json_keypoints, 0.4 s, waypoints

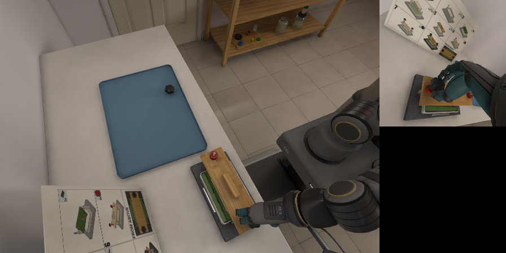R 468 109 138, 0 0 -100, 89 -46 0, 32, tips 13 16 104, 21 61 105, 4 60 106. Base. Camera 631 92 674, -20 -45 -87, -92 38 1
{"arm": {"points": [467.6, 108.4, 258.3, 445.0, 120.5, 138.3, 490.7, 96.6, 138.4], "thumb": [13.2, 16.4, 104.5], "index": [20.7, 61.1, 105.3], "middle": [4.5, 60.2, 105.6]}, "base": [0.0, 0.0, 0.000]}

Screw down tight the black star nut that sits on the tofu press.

{"arm": {"points": [467.2, 109.9, 257.3, 466.4, 128.3, 137.3, 468.4, 91.4, 137.3], "thumb": [15.1, 30.5, 101.7], "index": [18.9, 51.0, 102.9], "middle": [4.7, 52.6, 103.2]}}
